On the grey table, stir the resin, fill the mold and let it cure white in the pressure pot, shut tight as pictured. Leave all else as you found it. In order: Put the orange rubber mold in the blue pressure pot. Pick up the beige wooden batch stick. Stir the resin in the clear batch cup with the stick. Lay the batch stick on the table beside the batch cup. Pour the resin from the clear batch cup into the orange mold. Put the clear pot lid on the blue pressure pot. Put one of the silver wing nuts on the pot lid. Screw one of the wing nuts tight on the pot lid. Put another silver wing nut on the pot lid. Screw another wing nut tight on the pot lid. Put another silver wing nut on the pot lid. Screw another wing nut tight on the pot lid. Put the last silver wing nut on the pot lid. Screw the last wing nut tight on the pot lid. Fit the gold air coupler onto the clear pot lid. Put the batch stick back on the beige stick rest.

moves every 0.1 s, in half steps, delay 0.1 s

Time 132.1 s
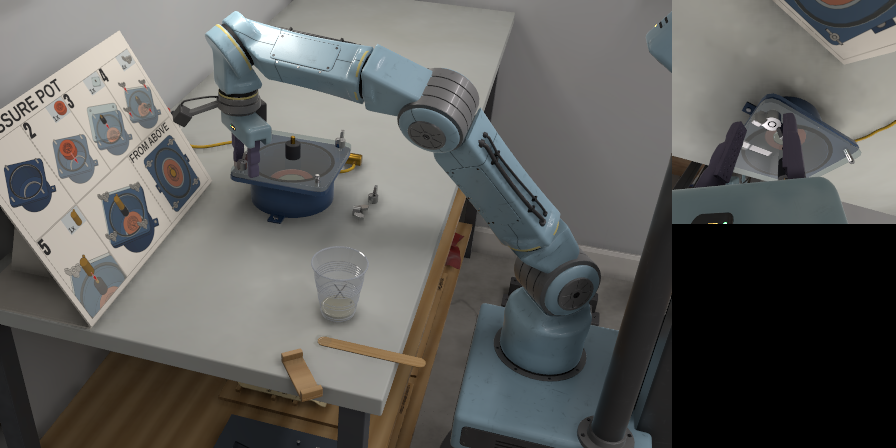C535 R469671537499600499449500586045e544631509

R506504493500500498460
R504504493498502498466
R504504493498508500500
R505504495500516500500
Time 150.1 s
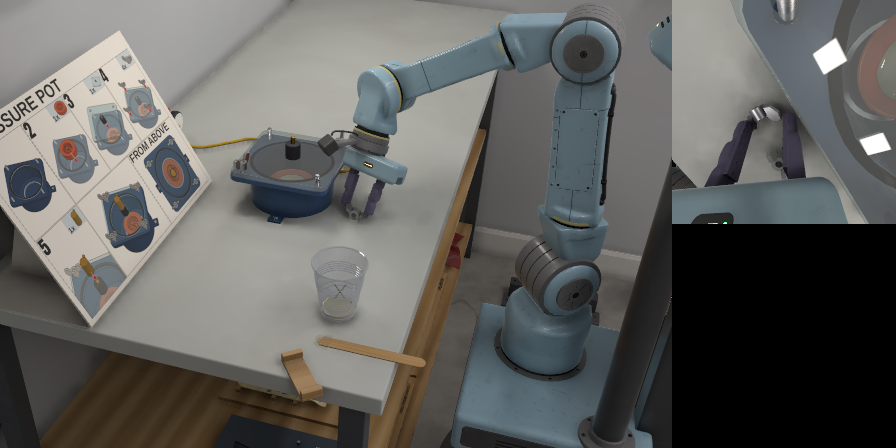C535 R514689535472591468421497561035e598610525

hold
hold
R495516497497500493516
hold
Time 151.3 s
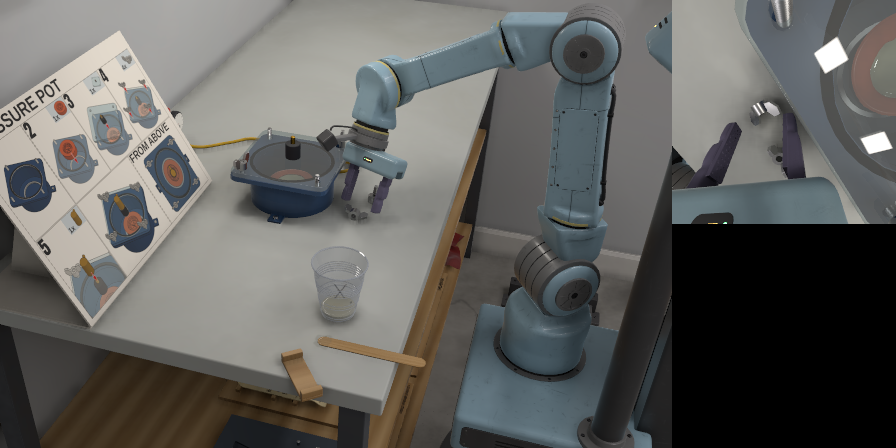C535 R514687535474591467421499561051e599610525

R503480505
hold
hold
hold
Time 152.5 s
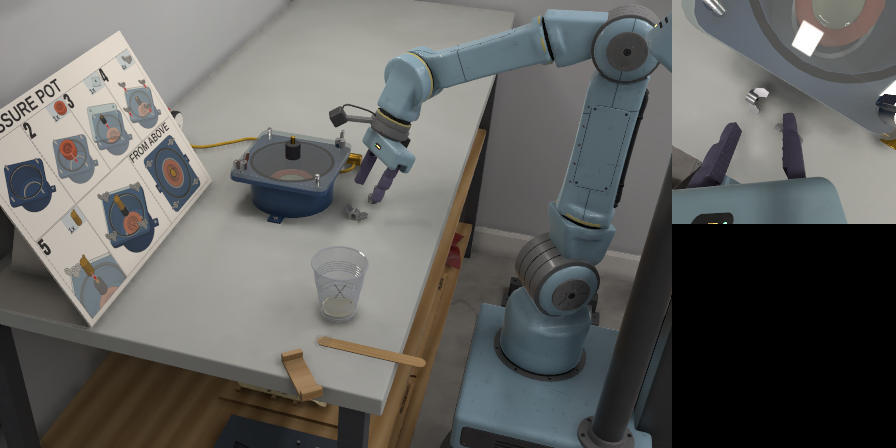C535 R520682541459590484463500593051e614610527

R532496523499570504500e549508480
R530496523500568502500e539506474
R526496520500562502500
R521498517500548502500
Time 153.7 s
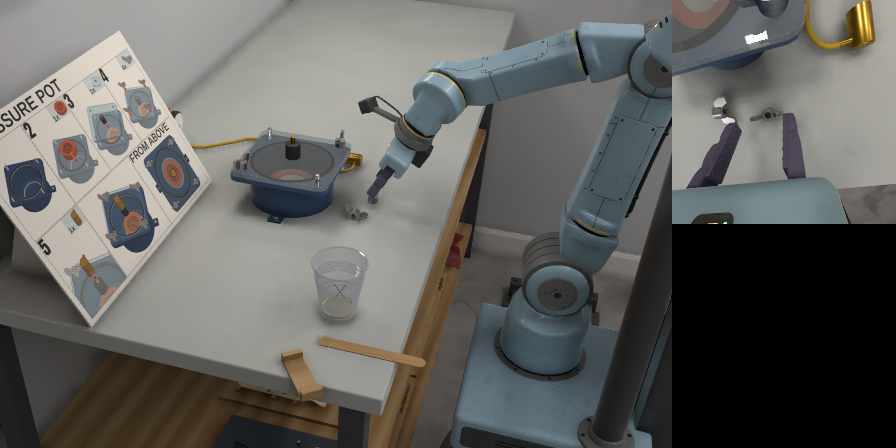C535 R528685548456588514530500595051e625612518

R491526502e477498495
R496516501e486498497
R500508500e494498499
hold
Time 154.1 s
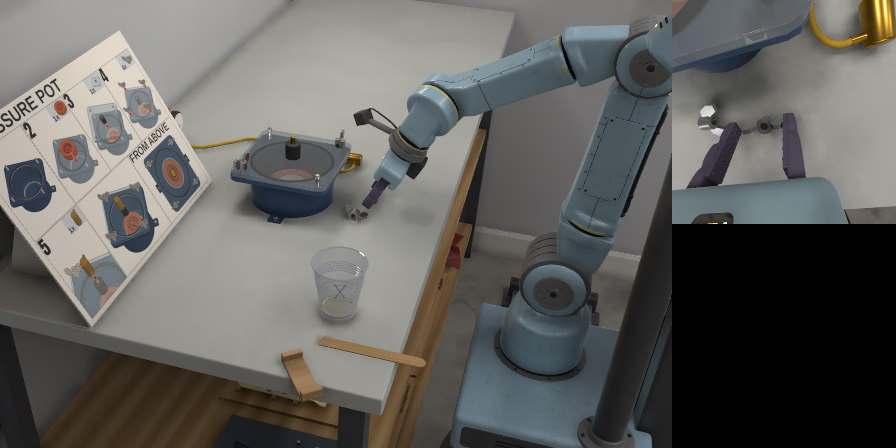C535 R526690548456589514530500595051e620611516

R500500500
R500500500500500500483
hold
hold
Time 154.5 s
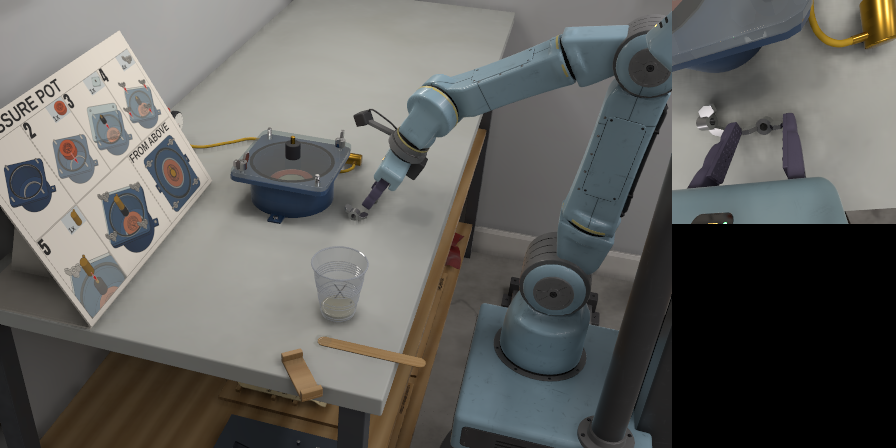C535 R526690548455588514530500595050e619611516

hold
hold
hold
R500470502500500500490e509502486
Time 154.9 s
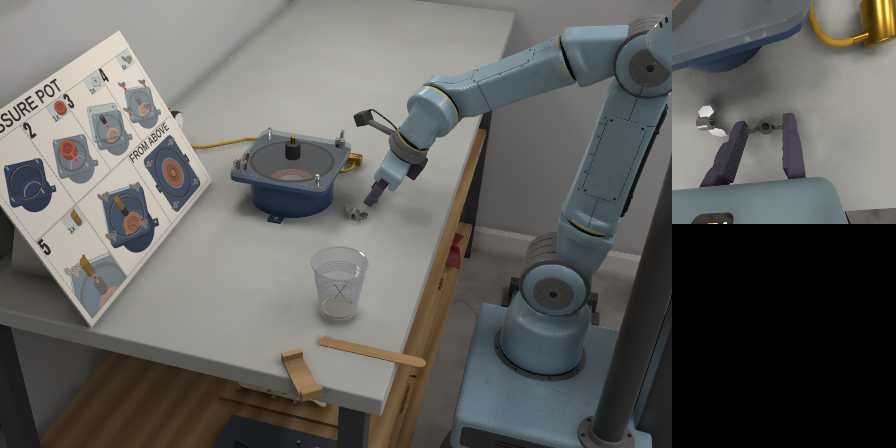C535 R526690548455588514530500595041e619611516

R498438500e517504477
R492410492500506500500e514504472
R483406486500512500500e504504472
R479436483500512500500
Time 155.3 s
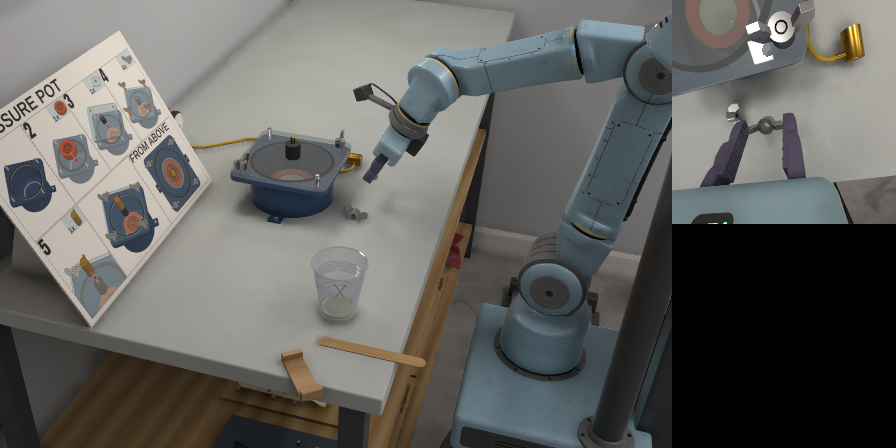C535 R525675547456588515533500594041e622612512

R481474485500510500500
R483492486500510500500e483498486
R483492486500512500500e479500473
R483492486500512500500e475502464
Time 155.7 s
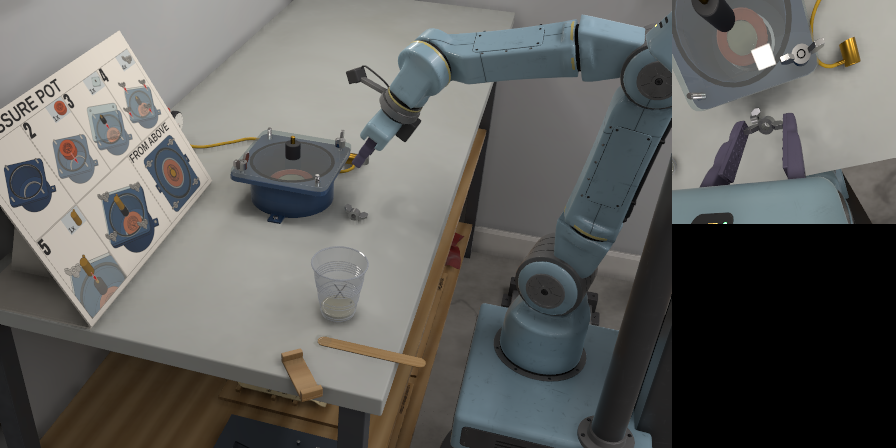C535 R521669544457588519541500591041e620612509

R483492486500510500500e473504457
R485492486500510500500e473506455
R483494486500512500500e473506457
R483492486500512500500e473508457
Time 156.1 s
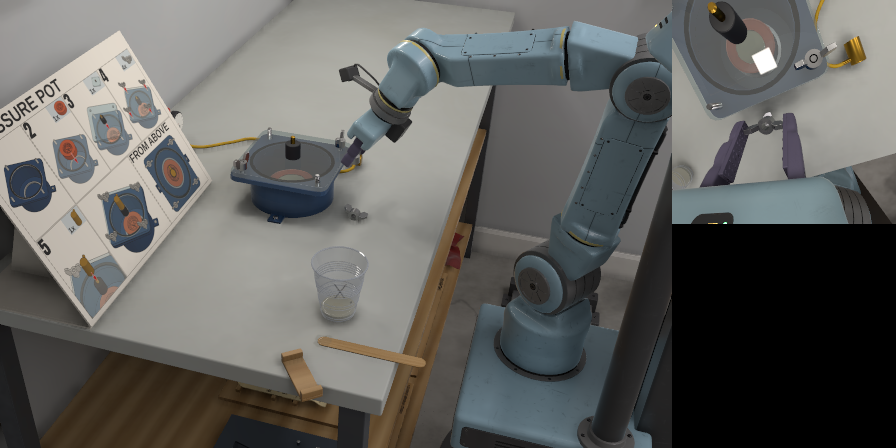C535 R517667541459589522548500588041e614612500

R483492486500510500500e471510457
R479490483500512502500e466512449
R476490480500516502500e459516444
R473490475500518500500e452522438
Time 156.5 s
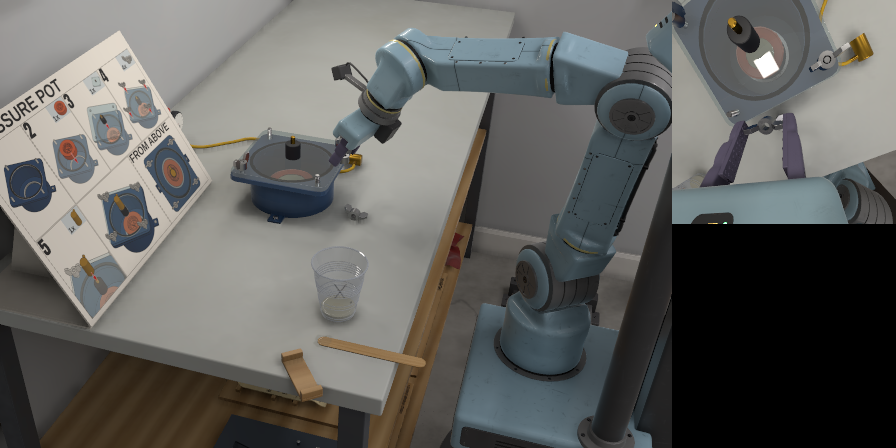C535 R513665537461588526557501582041e607615490

R472490477500516500500e452526440
R472490477502516500500e451528444
R472490477500518500500e449532446
R472492477500518500500e448534447
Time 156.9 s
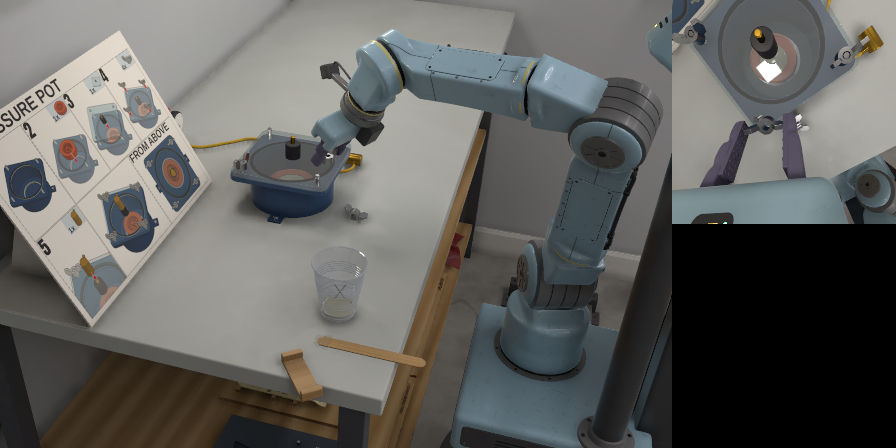C535 R508663533465588531566500575041e597620478

R481506484500512500500e457532454
R490518490500506500500e469528462
R497516497e484518478
Re495506493
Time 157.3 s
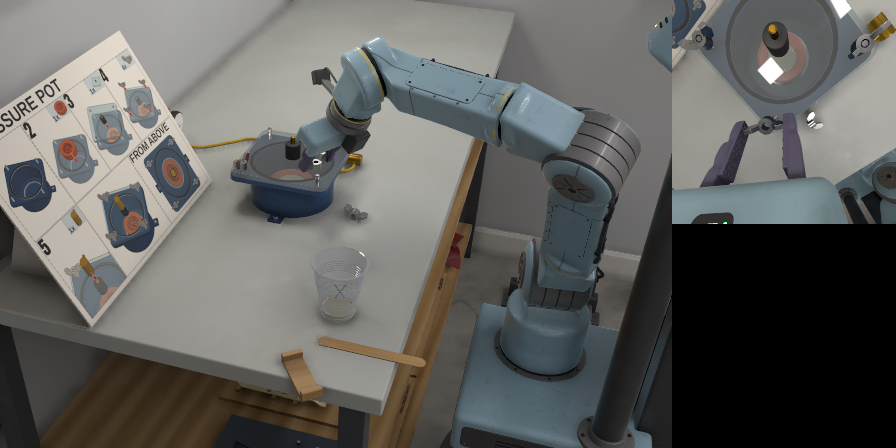C535 R503665529468588534573500569041e587627467

hold
hold
R502506498
R504512499500500502500e497510485
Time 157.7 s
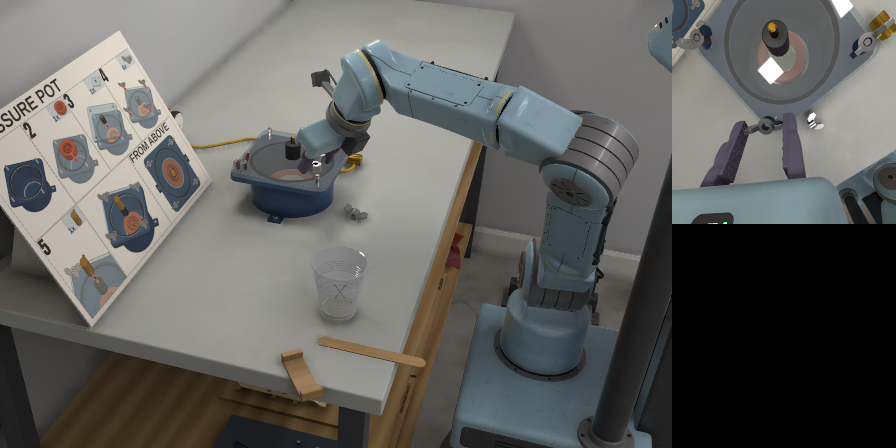C535 R503665529468588534573500569041e587628467

R504514499e492514480
R502514500e489514483
R500514500e489514485
R500512500e489512487
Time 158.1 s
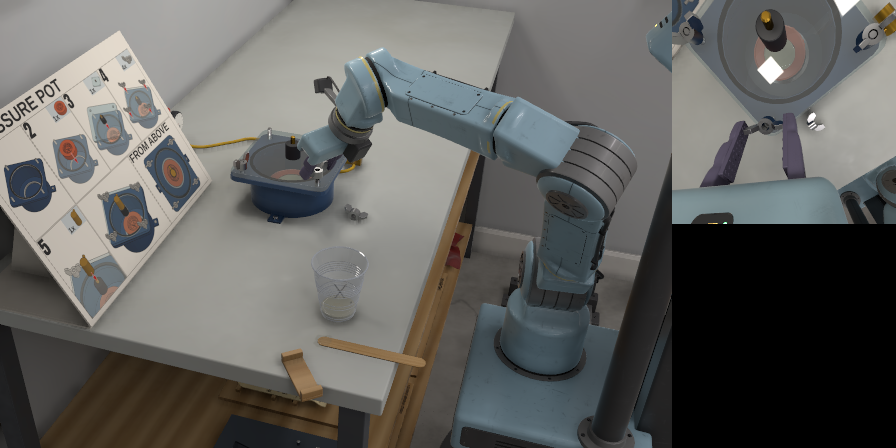C535 R504669529467588534573501569041e585630463

Re493508492
hold
hold
hold
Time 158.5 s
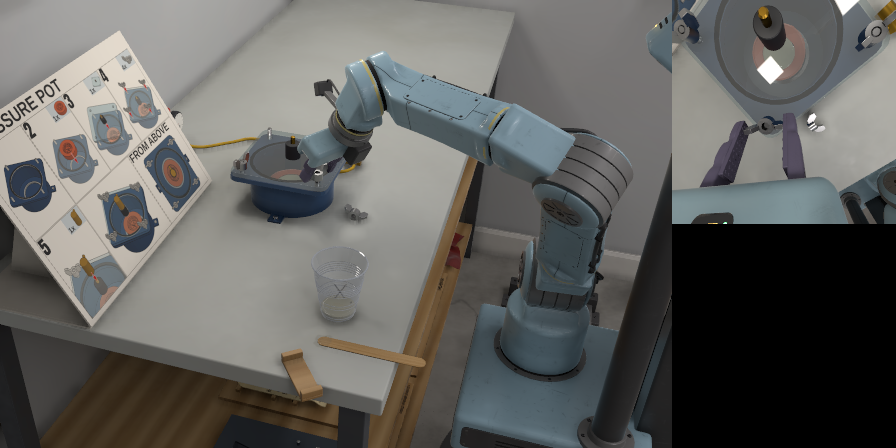C535 R504669529467588534573501568041e584632461

R498502498500500500510
R498502498500500500507
hold
R498502498
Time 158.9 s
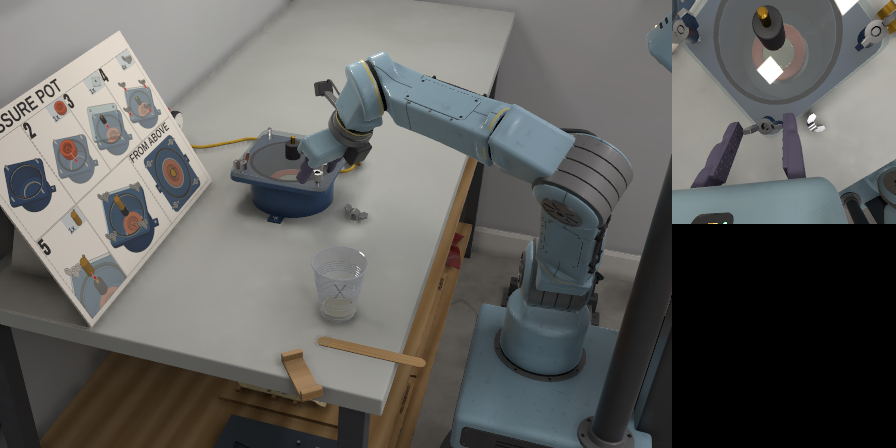C535 R504669530467588534573501568048e584632461

R500490500498498500500e498498502
R502468500498496500500e493498503
R498464500493482492500e490488518
R492480498486460480500e492464556
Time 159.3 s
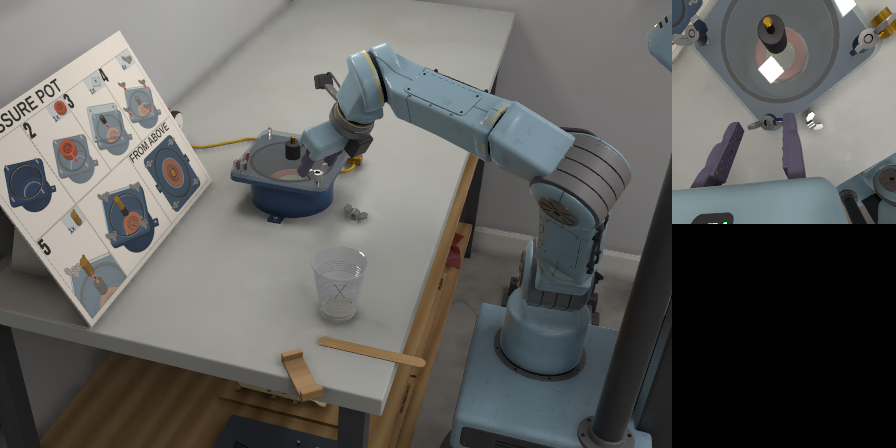C535 R504666530467588533572501569048e583632461

R486494499483444474497e499442596
R482500496482438469500
R482502496485438466500
R484500498491440467500
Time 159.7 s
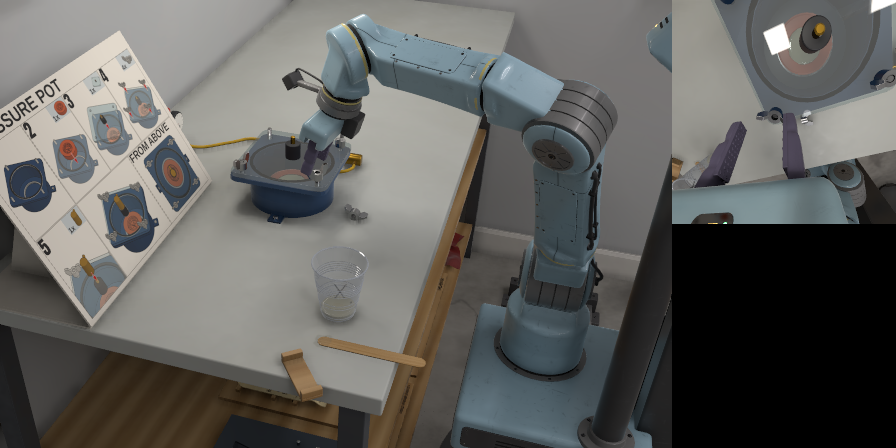C535 R502664529475596511542500591045e582622479

R486498499494446470500e457494554
R488500499497454475500e450508524
R490502500498464479500
hold
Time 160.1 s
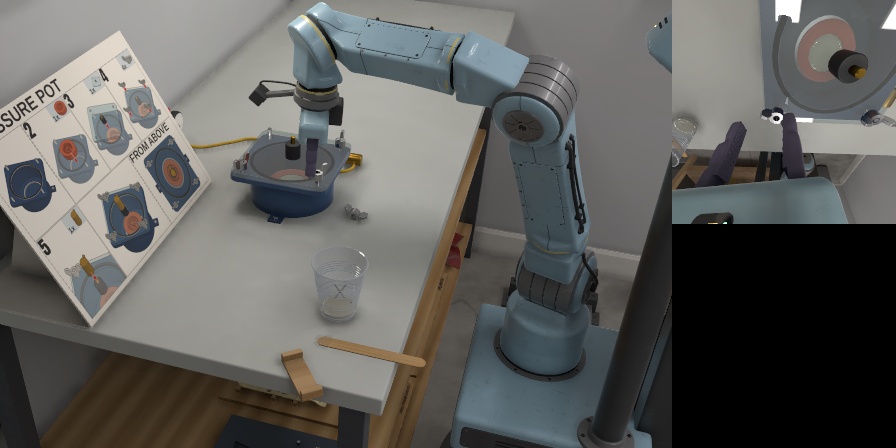C535 R499664528496600501502499600045e574619493

hold
R502500498500500500500
R500502500
R500504500
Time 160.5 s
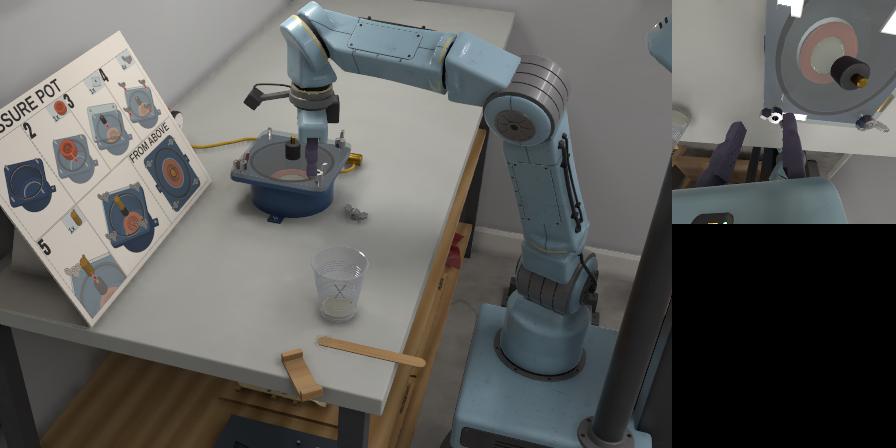C535 R498664528500600500493500600045e571619494

R500512502500502500500
R500520502500504500500
R502524500
R512520501
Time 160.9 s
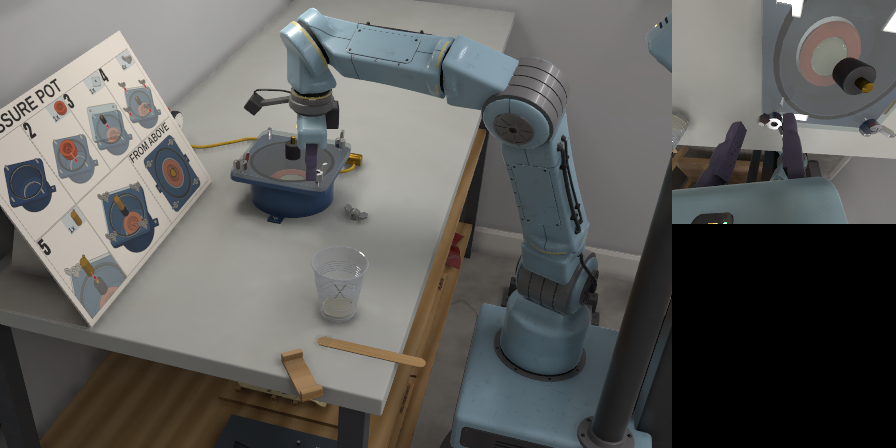C535 R498667529500600500495500600045e571620493

R531510501
R544504495e551480509
R537502482
R520500467
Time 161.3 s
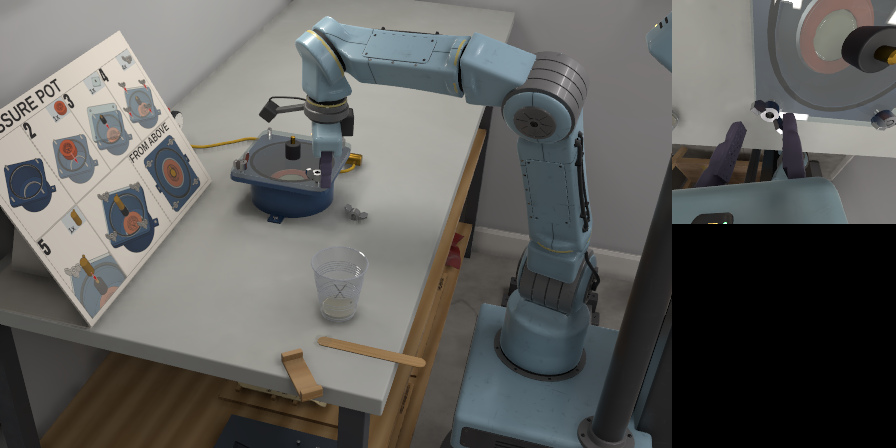C535 R505669528500600500495500600045e577618493

R503500458
R488500461
R466500470
R452502485
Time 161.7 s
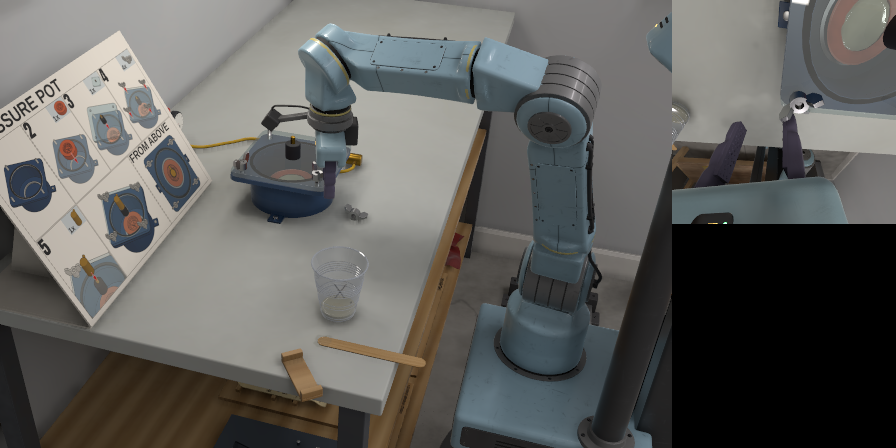C535 R505669520500600500495500600045e581618490

R452502504
R463500518
R482500537e473504519
R498500545e488496524
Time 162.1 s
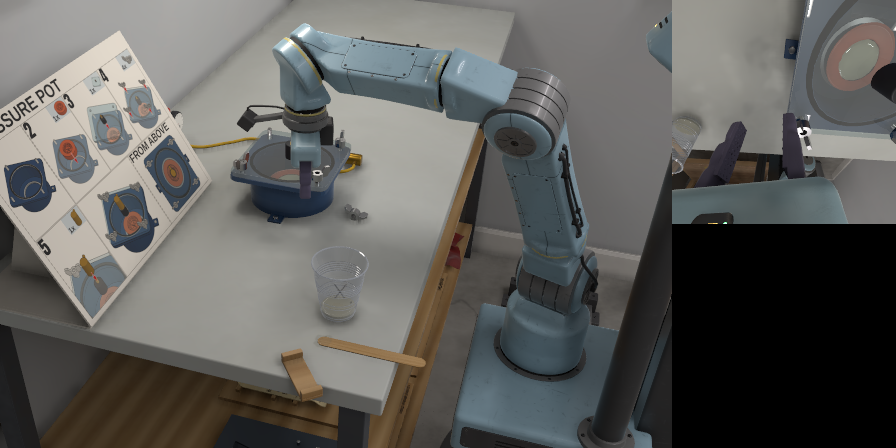C535 R496669521501600500495500600045e570622488

R513500542e505490522
R529500527
R546500512
R552500497
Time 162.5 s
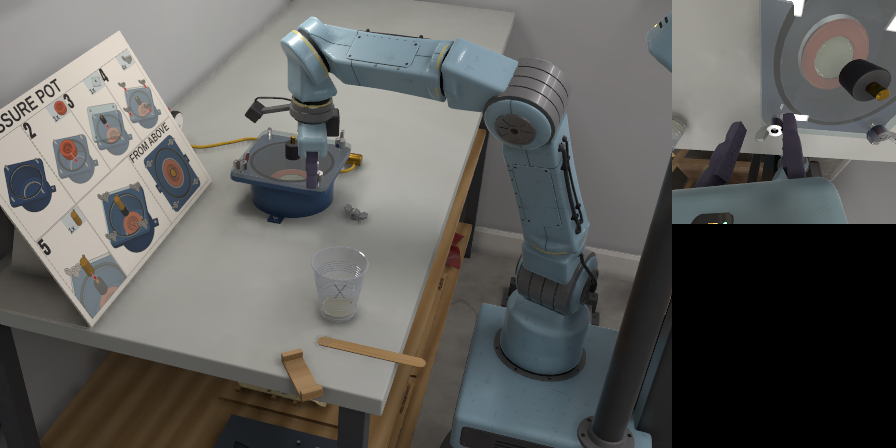C535 R500670529500600500495500600045e571620492

R540500478
R518500463
R501502457e513502487
R486502460
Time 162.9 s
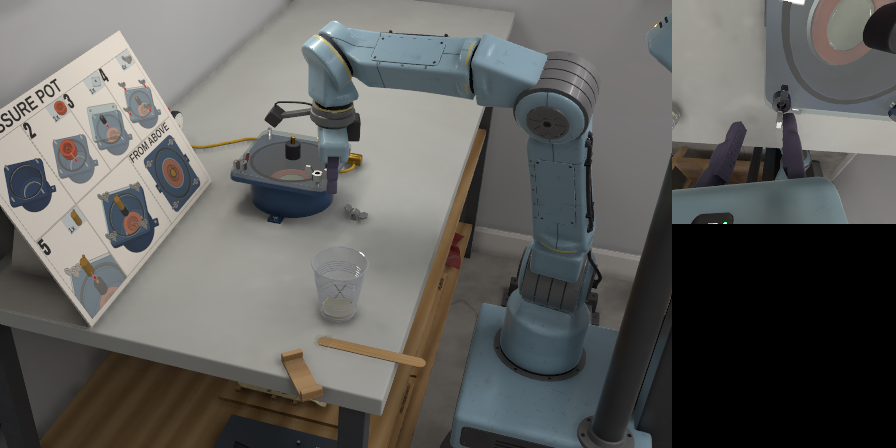C535 R506670525500600500495500600045e581617492

R463500471
R449500489
R454502506
R467500521
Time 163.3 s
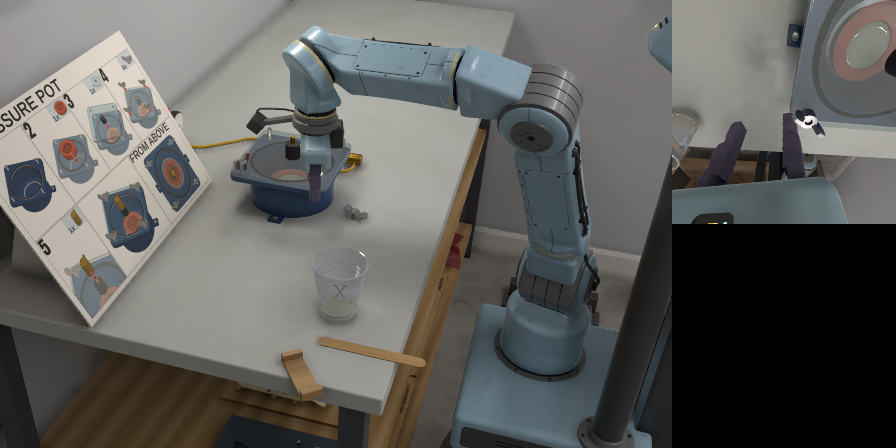C535 R499670519501600500495500600045e575620488

R483500537
R500500547
R518500539e511488523
R533500526
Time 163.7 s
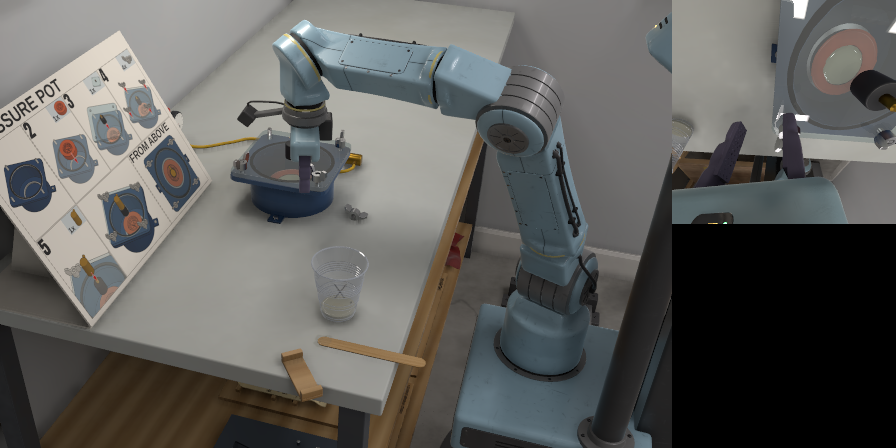C535 R496670527501600500495500600045e569622490

R545500508
R549500492
R536500475
R517500461e528494492
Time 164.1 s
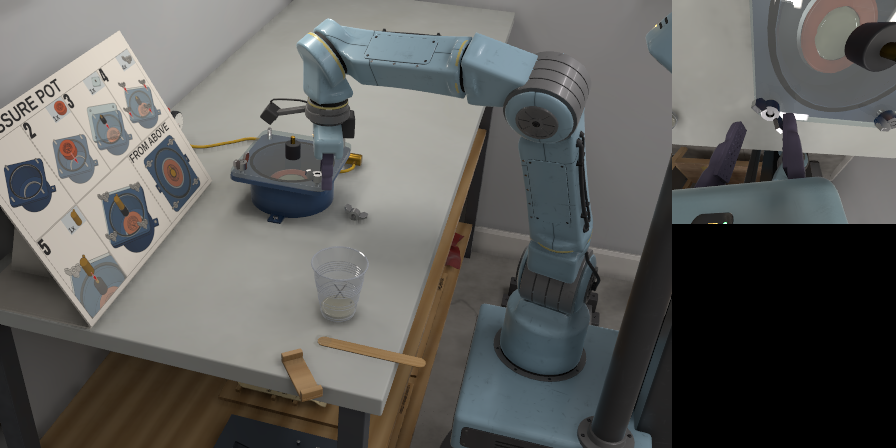C535 R505670527500600500495500600045e578618493

R499500459e511500488
R484500464
R459502474
R447502490
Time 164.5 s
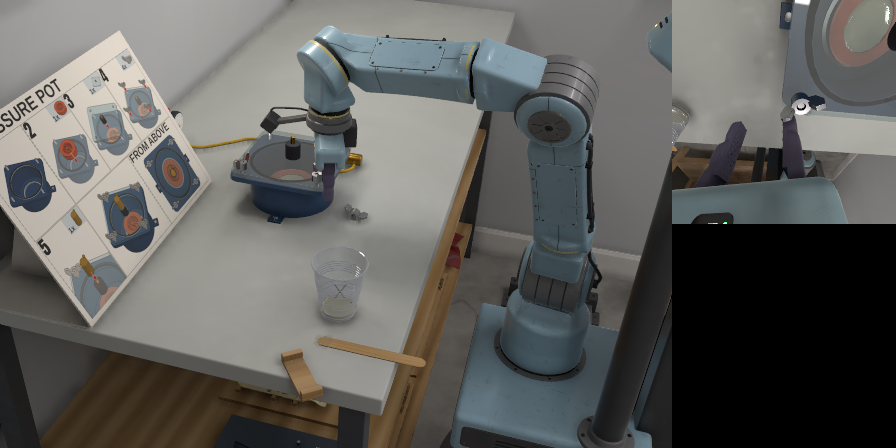C535 R505670520500600500495500600045e581618490

R453502508
R470500524
R487500540
R502500546
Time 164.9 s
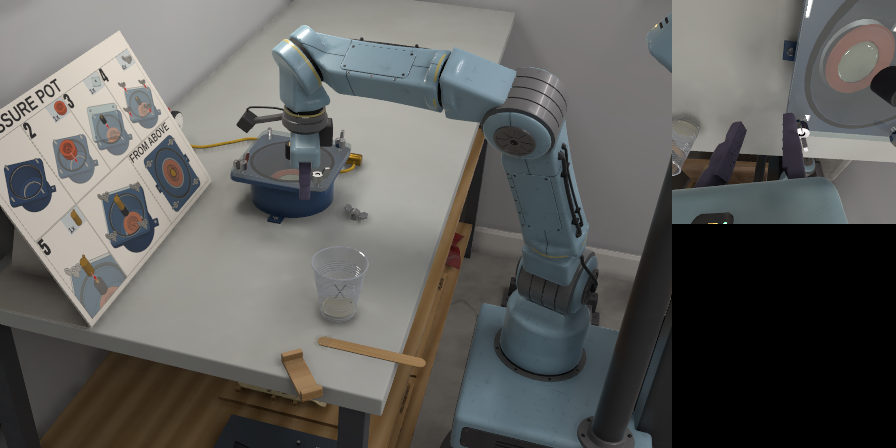C535 R496670522501600500495500600045e570622489

R520500537e516486522
R536500522
R548500507
R547500490
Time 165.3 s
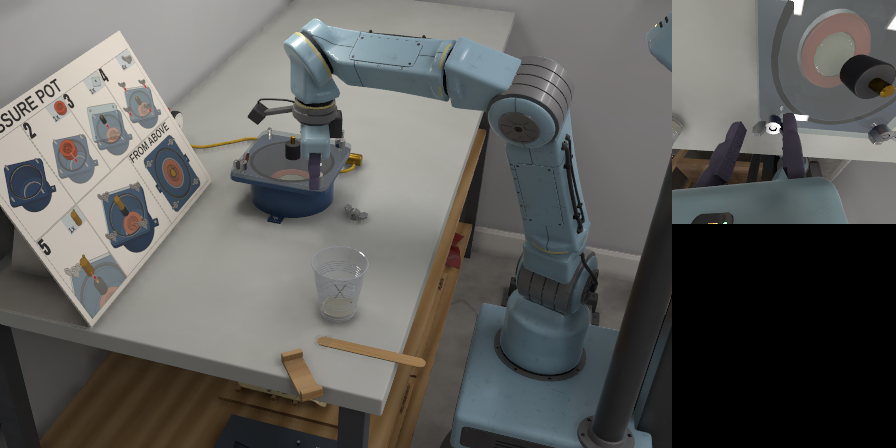C535 R501670529500600500495500600045e572619493

R535500471
R513502460e526496492
R495500458
R481500465
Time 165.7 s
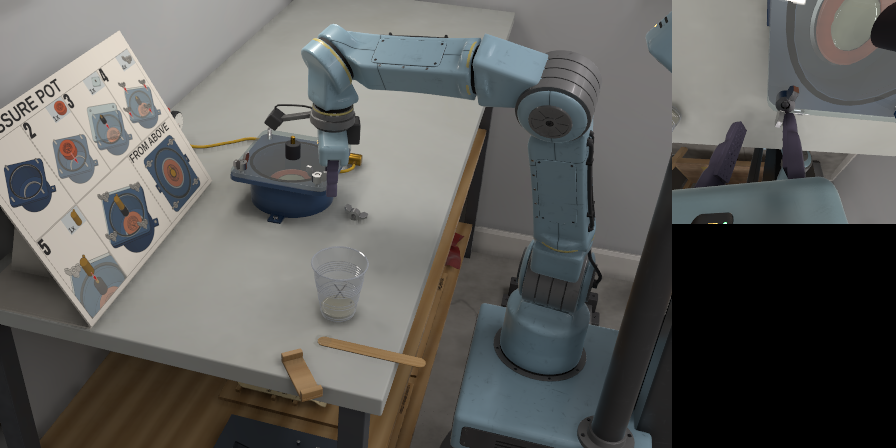C535 R506670523500600500495500600045e581617492

R458502478
R446502494
R455502510
R474500527
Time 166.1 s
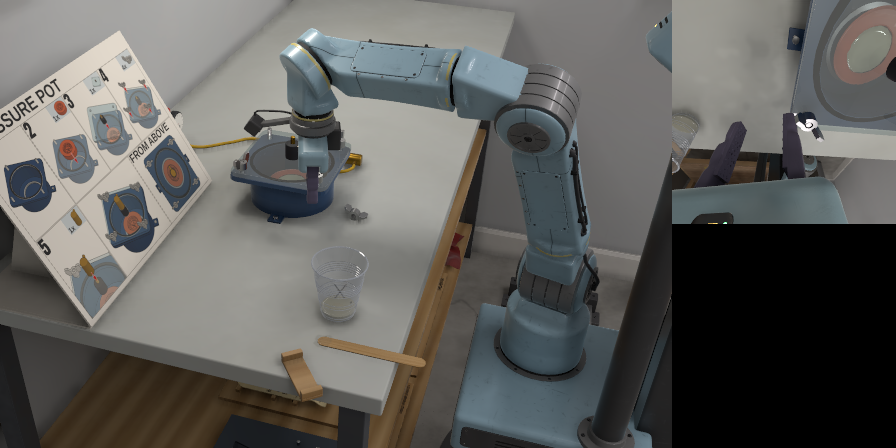C535 R499671519501600500495500600045e574620488

R491500541
R505500544e497494524
R523500534
R535500518
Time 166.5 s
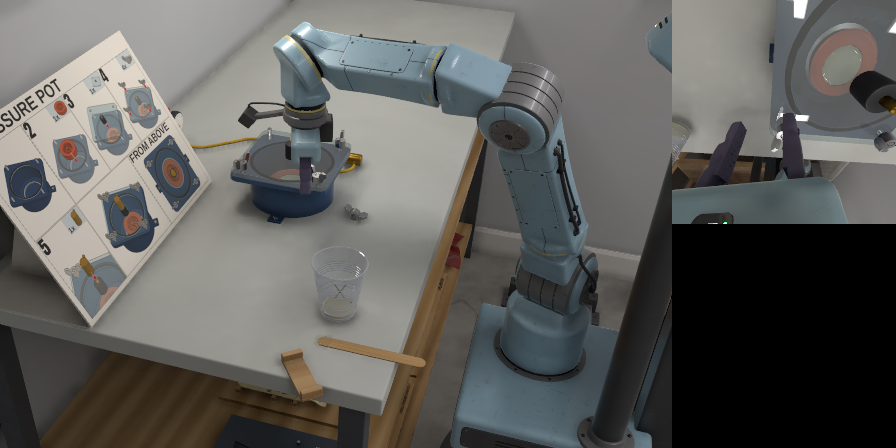C535 R497671527500600500495500600045e569621491

R523500505
hold
hold
R500500498
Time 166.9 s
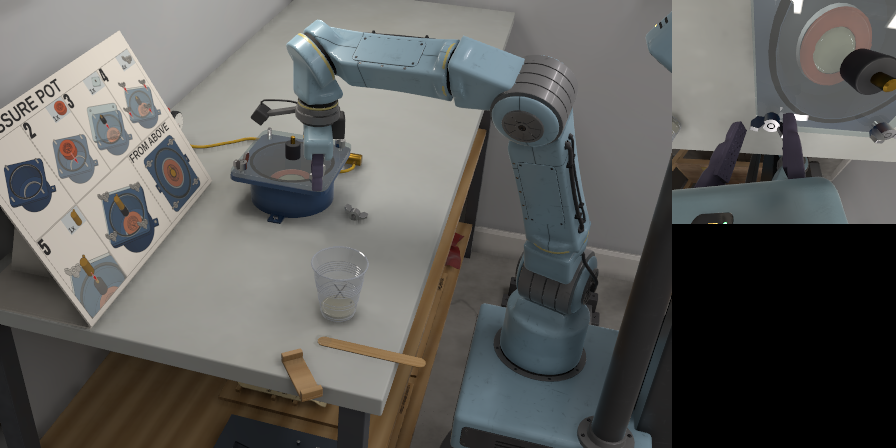C535 R501671529500600500495500600045e574619493

hold
hold
R501498496
hold
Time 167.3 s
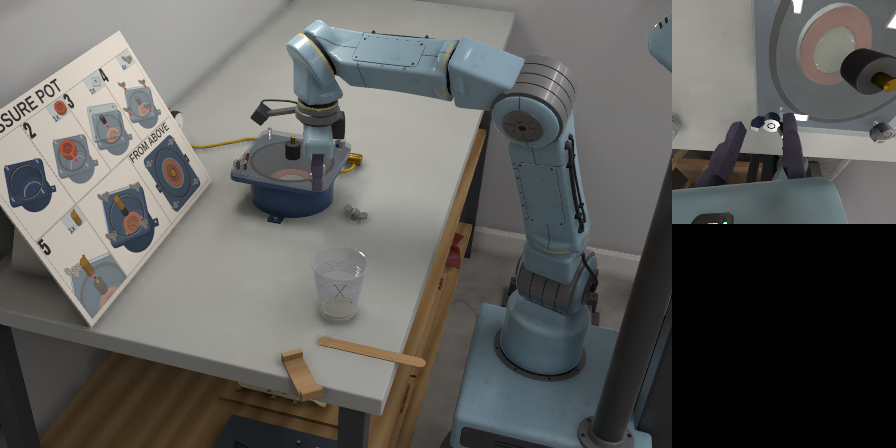C535 R501671529500600500495500600045e574619493

hold
hold
R501502496500500500460
R502504492500500500460
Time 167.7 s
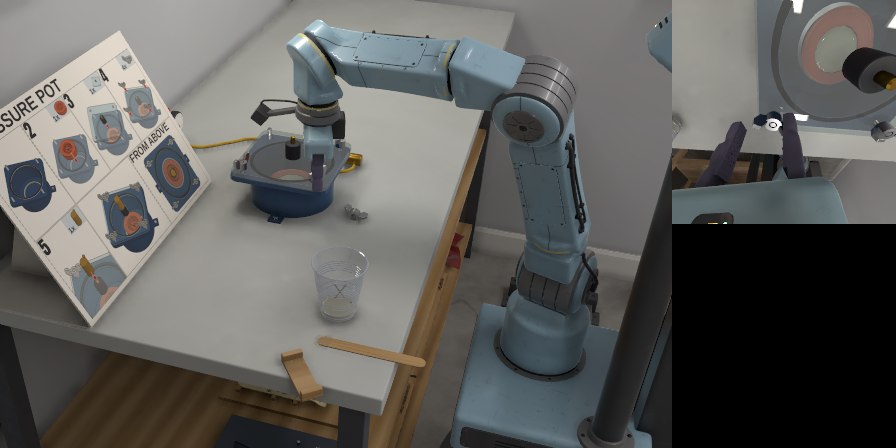C535 R501670528500600500495500600045e574619493

R502504492500500500460
R501502496500500500468
R501502496500506500500
R500500498500516500500
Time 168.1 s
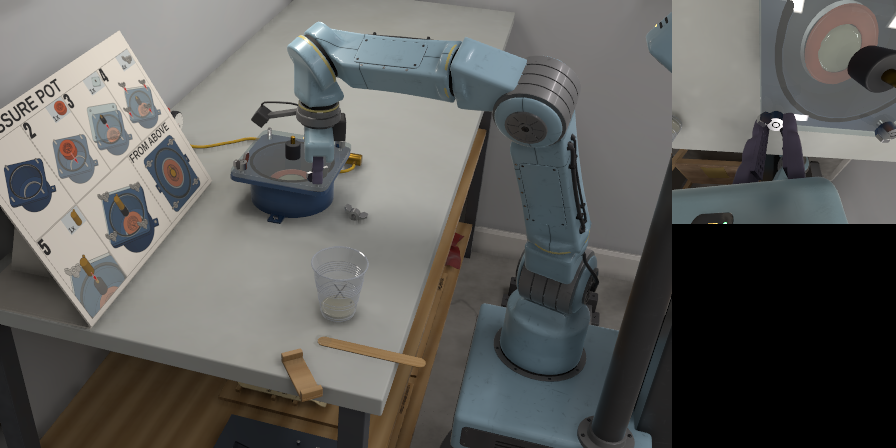C535 R501671527500600500495500600017e574619492

R500500498500528500500
R503500497500538500500e490510479
R503500497500544500500
R503500497500546500500
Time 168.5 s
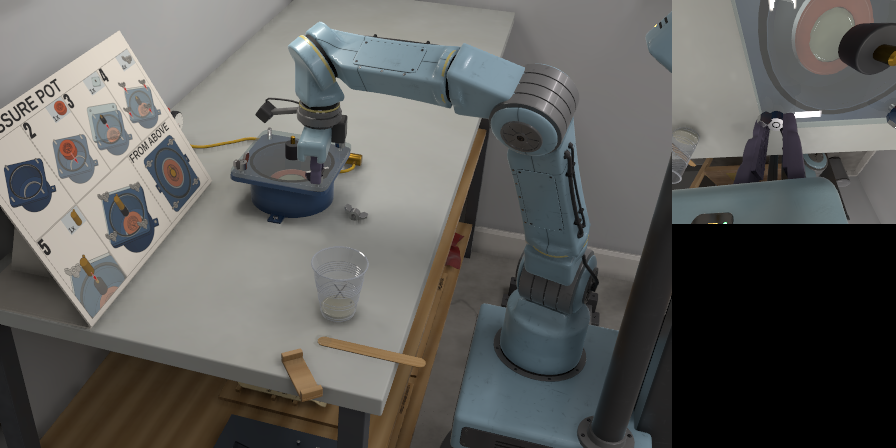C535 R501671527500600500517500598017e573621489

R503500497500540500500
R501500496500530500500
R501500496500518500500
hold
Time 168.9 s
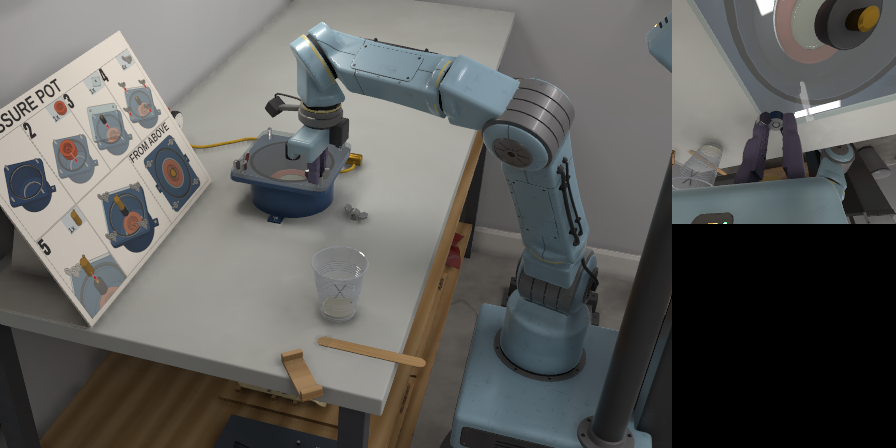C535 R502671527501600500540499592017e570623484

hold
R498500498498498502510
R498500498498492502500
R498500498500488500500e508492512
